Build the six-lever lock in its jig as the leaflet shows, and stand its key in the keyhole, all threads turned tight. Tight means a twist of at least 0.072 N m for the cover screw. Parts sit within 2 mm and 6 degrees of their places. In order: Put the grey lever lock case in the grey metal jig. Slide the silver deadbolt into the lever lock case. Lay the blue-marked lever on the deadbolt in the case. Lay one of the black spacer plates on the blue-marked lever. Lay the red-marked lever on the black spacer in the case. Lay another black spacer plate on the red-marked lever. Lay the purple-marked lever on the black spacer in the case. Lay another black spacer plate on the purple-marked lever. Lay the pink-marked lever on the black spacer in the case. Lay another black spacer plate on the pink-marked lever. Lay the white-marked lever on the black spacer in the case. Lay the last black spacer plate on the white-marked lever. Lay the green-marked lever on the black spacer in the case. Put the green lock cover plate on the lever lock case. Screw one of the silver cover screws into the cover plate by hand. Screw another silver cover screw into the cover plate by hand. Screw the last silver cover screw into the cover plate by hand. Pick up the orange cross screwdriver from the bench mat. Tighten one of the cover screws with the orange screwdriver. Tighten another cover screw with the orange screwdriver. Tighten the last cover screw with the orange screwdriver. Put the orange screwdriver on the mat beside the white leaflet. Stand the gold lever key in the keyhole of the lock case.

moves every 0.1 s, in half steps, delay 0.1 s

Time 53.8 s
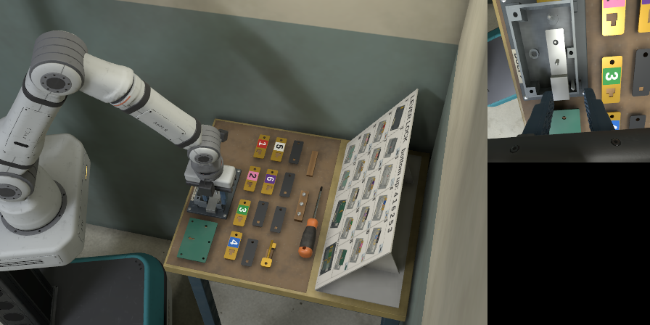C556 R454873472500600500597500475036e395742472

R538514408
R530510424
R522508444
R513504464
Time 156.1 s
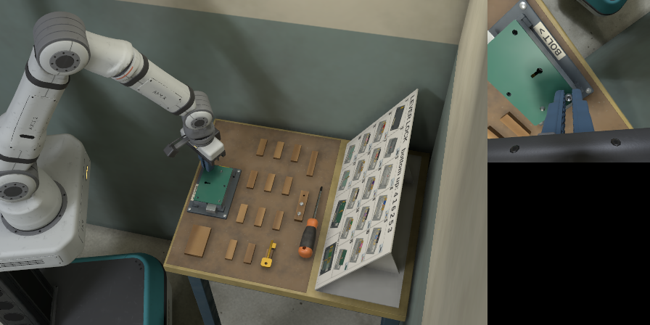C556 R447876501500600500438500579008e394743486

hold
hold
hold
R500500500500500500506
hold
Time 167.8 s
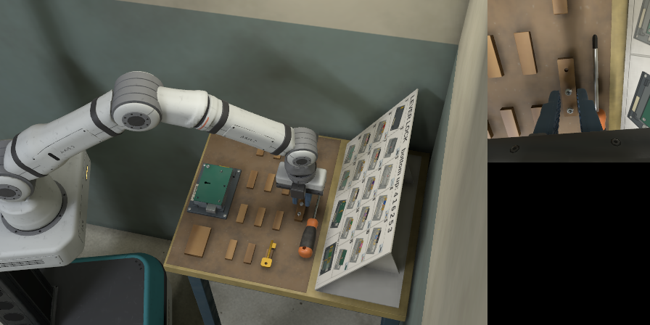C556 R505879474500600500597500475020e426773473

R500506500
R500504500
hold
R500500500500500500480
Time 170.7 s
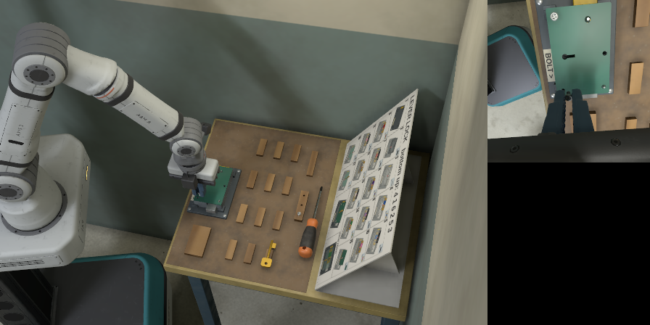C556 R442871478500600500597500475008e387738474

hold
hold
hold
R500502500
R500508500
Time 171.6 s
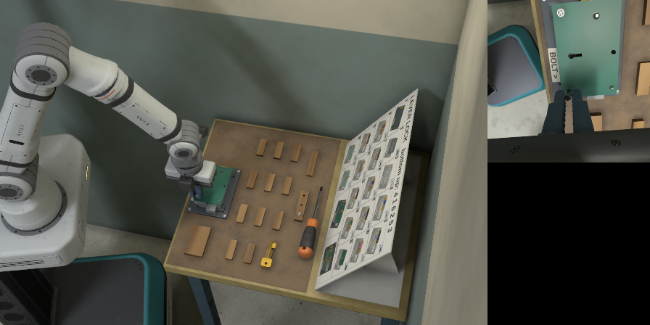C556 R441873478500600500597500475008e388739474

hold
hold
hold
R500504500
R500508500
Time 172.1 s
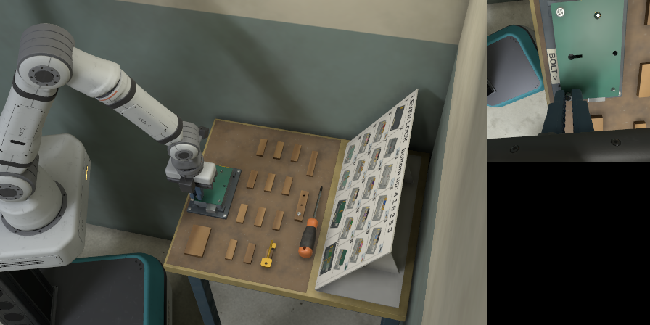C556 R441874478500600500597500475008e389739474

R500506500
R500504500500508500500
R500502500500546500500
R500502500500588500500
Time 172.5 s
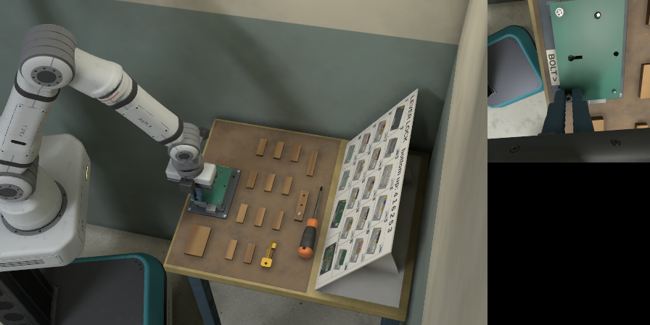C556 R441876478500600500596500473008e390740475

R500502500498608499500
R500502500498612499500
R500502500500612500500
R500502500500612500500
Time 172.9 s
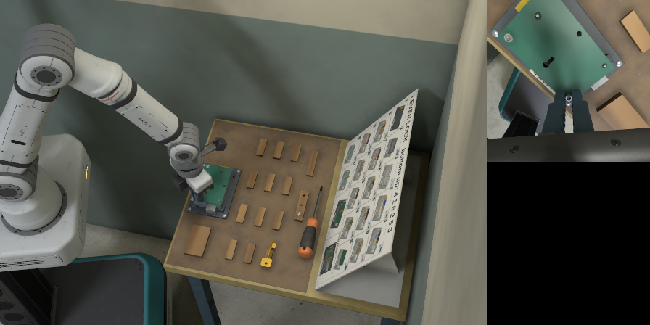C556 R441876478500600500554500416008e390740475

R500502500500612500500
R500502500500614500500
R500502500500614500500
R500502500500612500500
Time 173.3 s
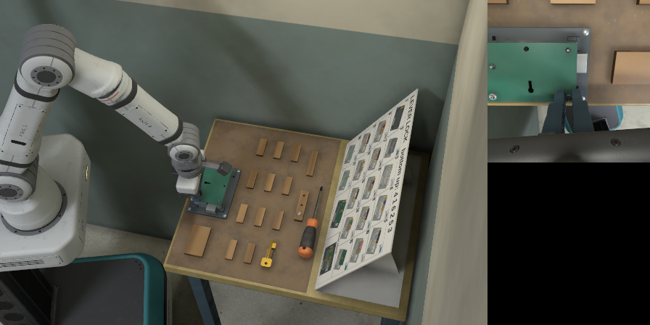C556 R441876478500600500474500404008e390740475

R500502500500612500500
R500502500500614500500
R500502500500614500500
R500502500499612502500
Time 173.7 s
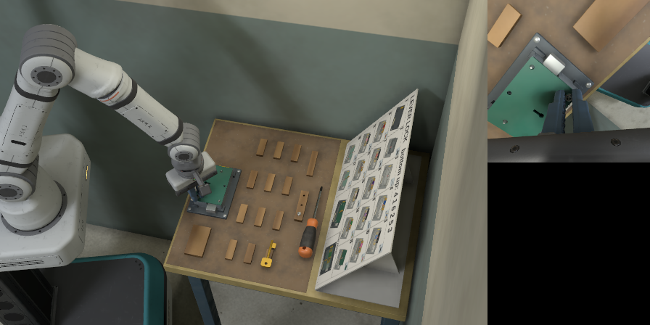C556 R441876478500600500411500455008e390740474

R500502500499612502500
R500502500498612499500
R500502500498612499500
R500502500500614500500
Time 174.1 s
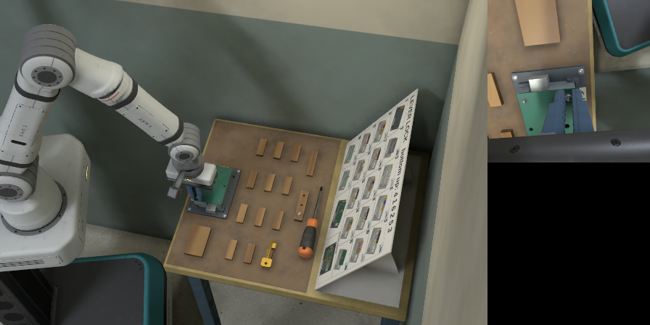C556 R441876478500600500407500536008e390740475

R500502500500614500500
R500502500500604500500
R500502500500566500500
hold
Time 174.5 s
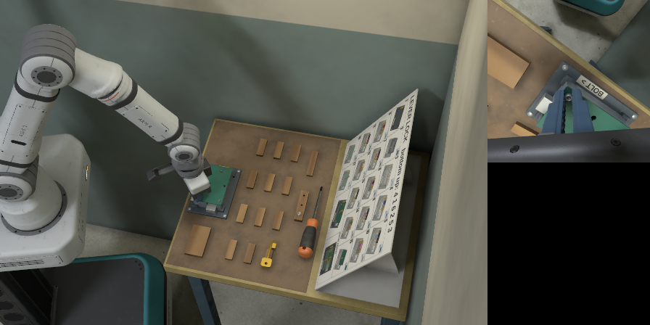C556 R441876478500600500463500593008e390740474

hold
hold
R500502500500500500510
R500502500500500500506
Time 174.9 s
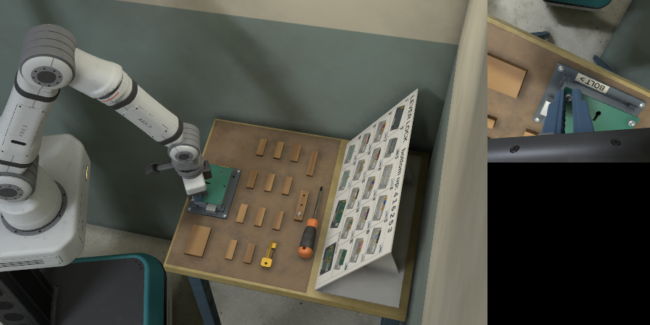C556 R441876478500600500473500596008e390740474

hold
hold
hold
hold
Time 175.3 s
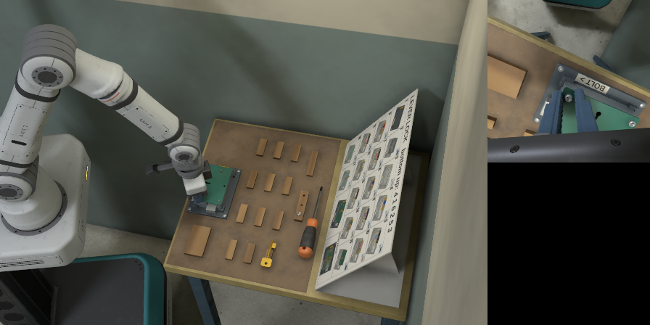C556 R441876478500600500473500596014e390740474

R500500500500476500500
R498500499500430500500
R500498500500400500500
R500498500500390500500
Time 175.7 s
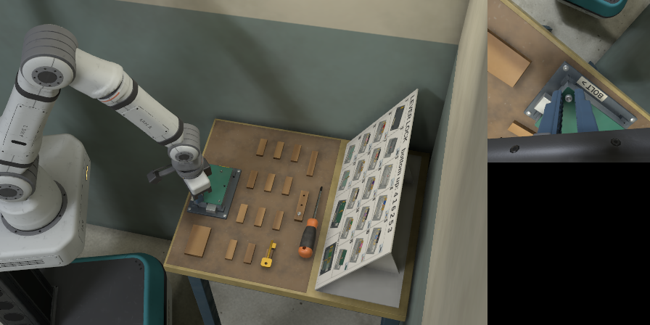C556 R441876478500600500442500582014e390740475

R500498500500388500500
R500498500500388500500
R500498500502388501500
R498500499502390501500
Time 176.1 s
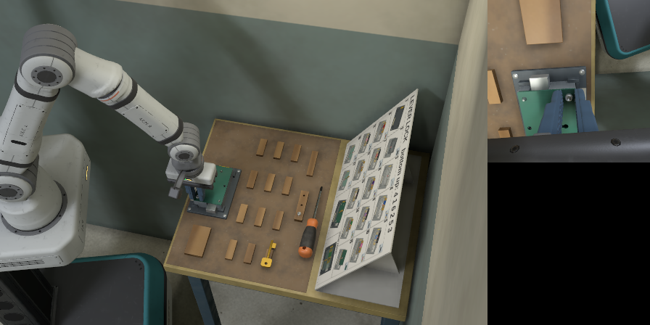C556 R441876478500600500401500512014e390740475

R498500499500390500500
R500500500500388500500
R500498500500388500500
R500500500502388501500
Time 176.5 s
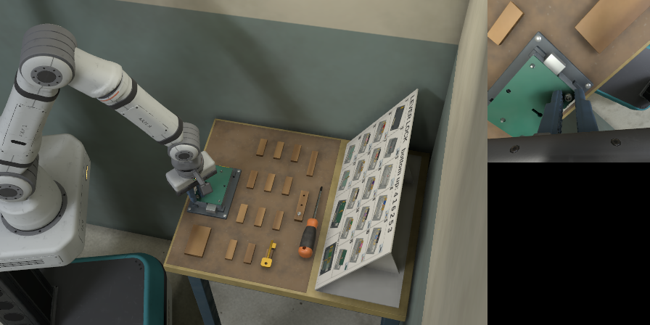C556 R441876478500600500425500434014e390740475

R500500500502388501500
R500500500500390500500
R500500500500390500500
R500498500500388500500
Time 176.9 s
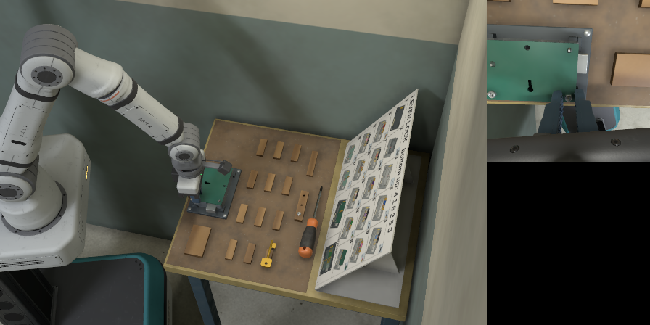C556 R441876478500600500498500400014e390740475

R500500500502388501500
R500500500502388501500
R500500500501388498500
R500500500501388498500
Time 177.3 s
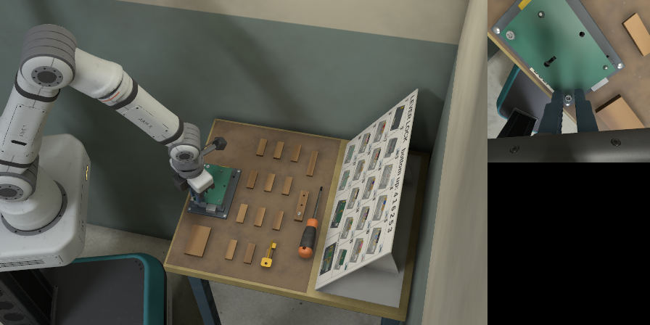C556 R441876478500600500573500432014e390740474

R498500499500390500500
R500500500500390500500
R500498500500388500500
R500498500500388500500
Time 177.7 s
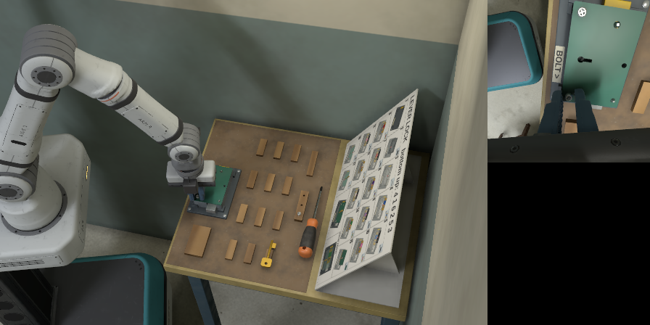C556 R441876478500600500600500508014e390740474

R500500500500388500500
R500500500500388500500
R500500500500390500500
R500500500502390501500
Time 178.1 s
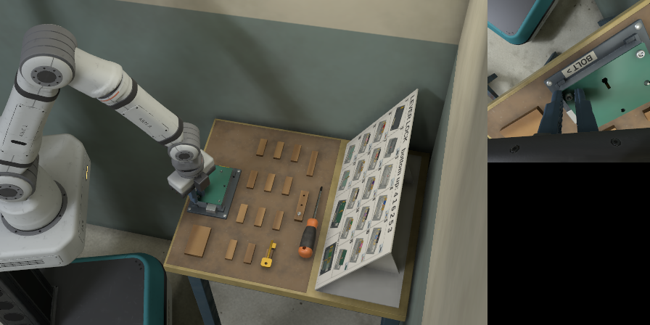C556 R441876478500600500561500580014e390740475

R500500500502414501500
R500500500500458500500
hold
hold
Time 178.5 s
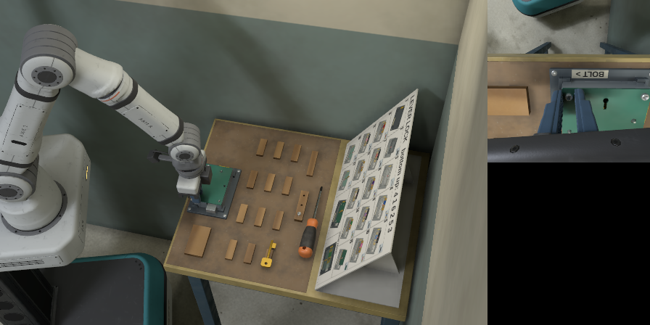C556 R441876478500600500515500599014e390740475

R500500500501500498493
hold
R498498499500500500500
hold
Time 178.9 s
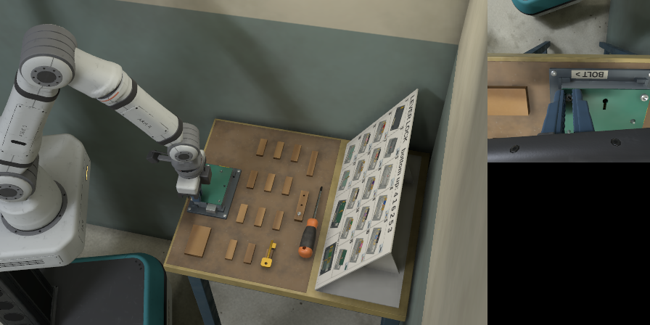C556 R441876478500600500515500599008e390740474

R498498499500526500500
R498498499500570500497
R498498499499600502500
R498498499499610502500
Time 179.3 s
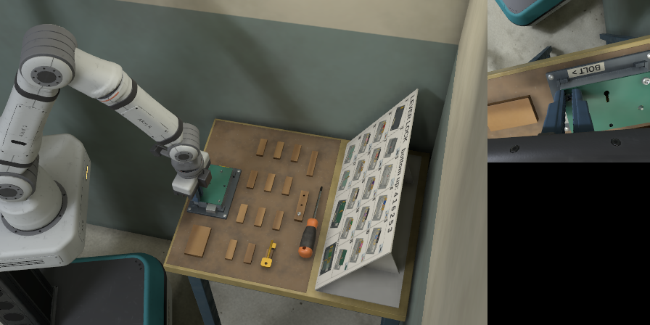C556 R441876478500600500547500588008e390740474

R498498499500612500500
R498498499500612500500
R498498499499612502500
R498498499499612502500
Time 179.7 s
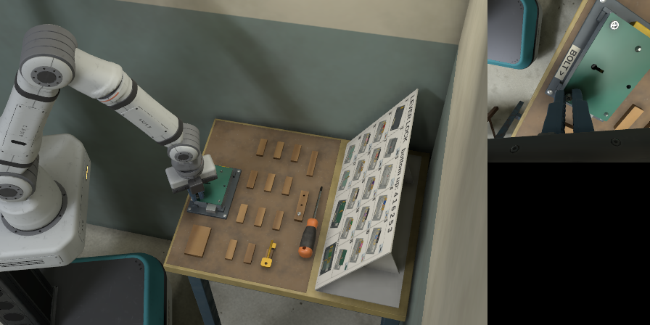C556 R441876478500600501597500524008e390740474

R500498500497612500500
R500498500498612499500
R500498500500610500500
R500498500500610500500
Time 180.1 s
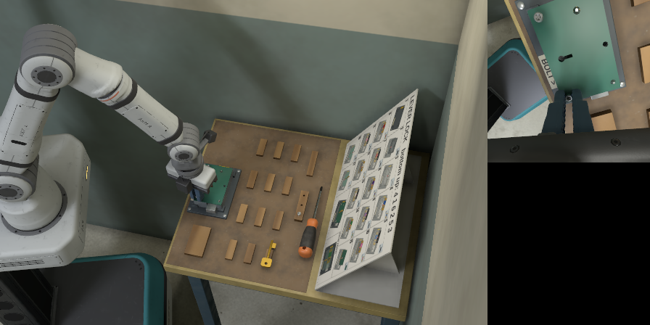C556 R441876478500600500583500444008e390740475

R500498500500612500500
R500498500500612500500
R500498500500612500500
R500498500500612500500
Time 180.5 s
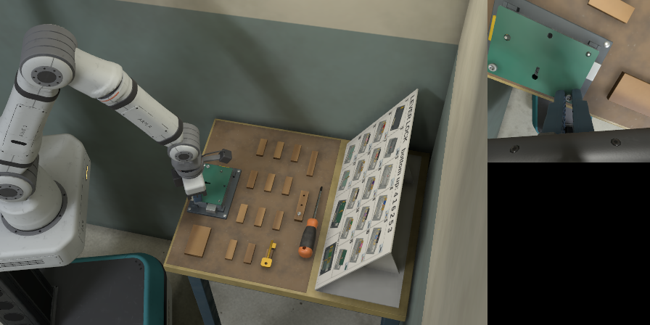C556 R441876478500600500514500401008e390740475

R500498500500612500500
R498498499500612500500
R498498499500612500500
R498498499499610502500
